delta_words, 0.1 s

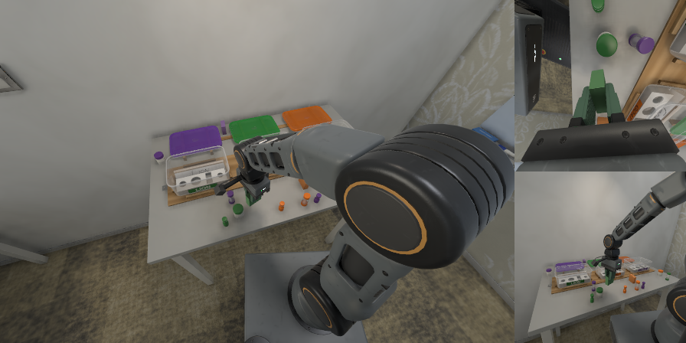R -12 531 322, 0 100 0, -61 0 79, 19. Base. Head -2 52. Camera 642, 0 79 61, 100 0 0

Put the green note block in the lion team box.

R left 24 up 9 away 17 ccw 10 close 4 B500500500 E499500
